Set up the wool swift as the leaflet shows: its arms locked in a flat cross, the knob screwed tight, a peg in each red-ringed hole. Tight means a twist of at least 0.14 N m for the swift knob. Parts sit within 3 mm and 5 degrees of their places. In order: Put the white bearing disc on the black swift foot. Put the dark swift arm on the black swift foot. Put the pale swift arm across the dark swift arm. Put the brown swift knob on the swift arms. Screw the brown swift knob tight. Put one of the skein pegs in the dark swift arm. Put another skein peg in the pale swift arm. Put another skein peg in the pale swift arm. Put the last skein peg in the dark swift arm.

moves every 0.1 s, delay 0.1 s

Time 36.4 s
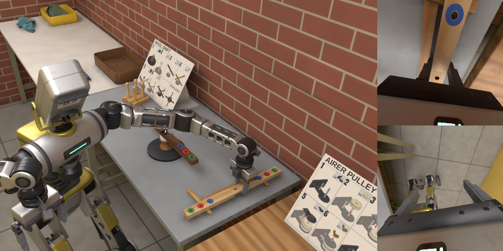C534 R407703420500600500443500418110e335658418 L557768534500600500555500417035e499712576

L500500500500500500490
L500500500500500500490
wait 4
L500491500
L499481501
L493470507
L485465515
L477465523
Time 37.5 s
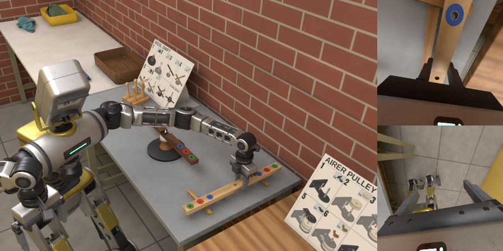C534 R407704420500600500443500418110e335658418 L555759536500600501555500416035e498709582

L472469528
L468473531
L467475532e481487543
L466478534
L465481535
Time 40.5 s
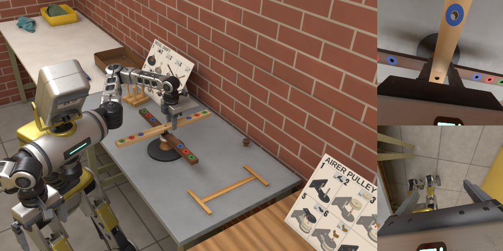C534 R407703420500600500443500418110e335658418 L483742608500600500555500417035e419692639

L500505501
L500505500
L500505500
L500505500
L500505500
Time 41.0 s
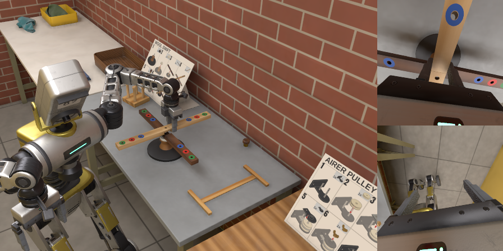C534 R407703420500600500443500418110e335658418 L484745608500600500555500416035e419692639

L500505500
L500505500
L500504500
L500504500
L500505500
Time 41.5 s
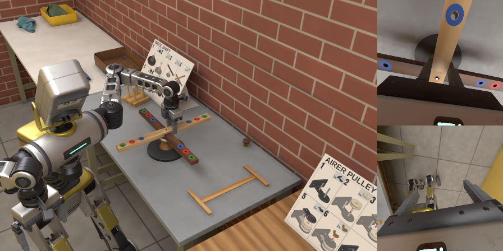C534 R407703420500600500443500418110e335658418 L484748608500600500555500417035e419692639

L500505499
L500505500
L500504500499500500500
hold
hold
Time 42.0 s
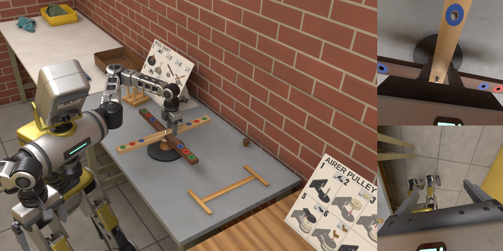C534 R407703420500600500443500418110e335658418 L484751608500600500555500416035e418692639

hold
L500500500500500500523
hold
hold
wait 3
L500491500
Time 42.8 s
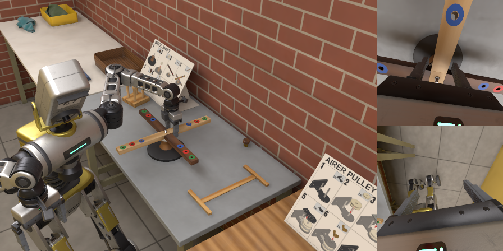C534 R407703420500600500443500418110e335658418 L484751608500600500555500416058e418692639

L501481500500500500497e501500500
L504470500501500500500e505501501
L512465500501500499500
L529477500502500497500
L545494501503500496500
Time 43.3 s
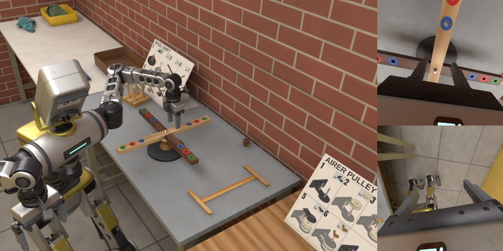C534 R407703420500600500443500418110e335658418 L490737608503600501555500417055e425691639

L553504501503500495500
L554506501503500495500
L553507501504500494500
L553508502504500494500e539508491
L554510502504501494500
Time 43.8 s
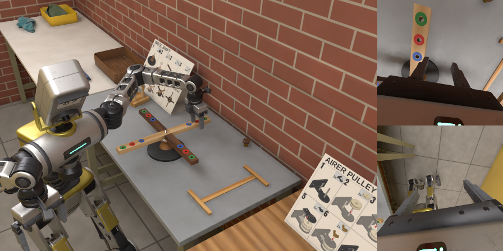C534 R407703420500600500443500418110e335658418 L519740609511599507555500417055e448692636

L554511501504501494500
L552513501504500494500
L552513502504500494500
L552514502504500494500
L552514501504500494500
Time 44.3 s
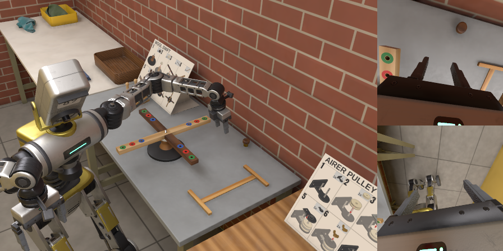C534 R407703420500600500443500418110e335658418 L547747609521597514555500416055e468697627

L549513501503500494500
L545512502503500494500
L534509502503500496500
L523506501502500497500
L512502501
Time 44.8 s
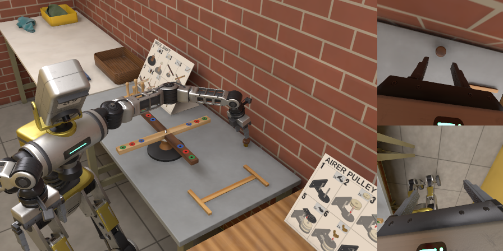C534 R407703420500600500443500418110e335658418 L567752610527595518555500417055e481702616

hold
hold
hold
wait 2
L501507503
L502514505
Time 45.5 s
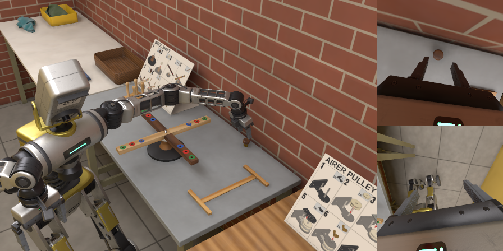C534 R407703420500600500443500418110e335658418 L569753610529594518555500417055e483703614

L504519506501501500500
L505522507
L506523507
L506521505
L505516503
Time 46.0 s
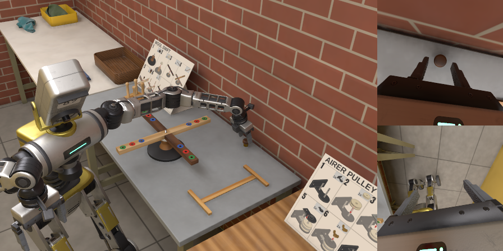C534 R407703420500600500443500418110e335658418 L572764614528594519554500416055e485707610

L503510502
L501505501
hold
hold
hold
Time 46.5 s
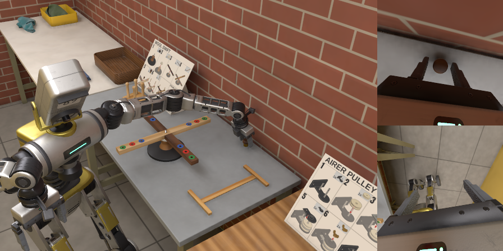C534 R407703420500600500443500418110e335658418 L573768614529594519554500416055e485708609

L500499500500500500460
L500499500500500500460
L500500500500500500460
hold
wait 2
L500491500
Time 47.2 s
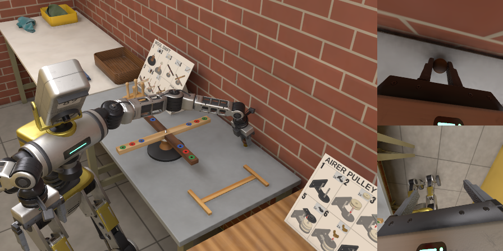C534 R407703420500600500443500418110e335658418 L573768614529594519554500416032e485708609

L498481500500501500500
L487472499500508502500
L475468497500517505500
L462470496500525508500
L454476494501530509500
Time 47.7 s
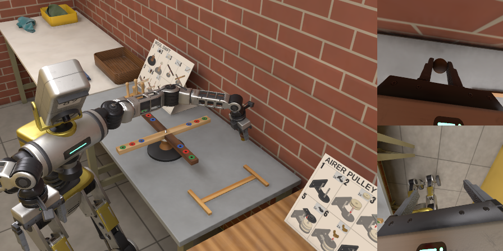C534 R407703420500600500443500418110e335658418 L565755613527595514539503408032e477701619

L450479494500533509500
L450479494499534509500e465488526
L450479494498534507500
L450480493498534506500
L449480494498535505500
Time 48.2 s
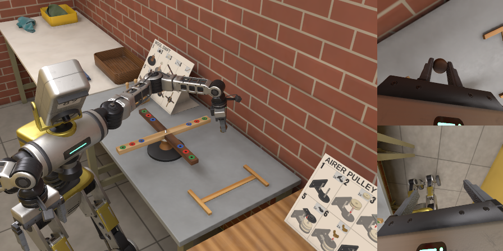C534 R407703420500600500443500418110e335658418 L538744610519598500478504403032e458694633

L450479494497535504500
L450480494496534504500
L450483493495535503500e464501510
L450487493494535501500e464504508
L450492494494534500500e463505506
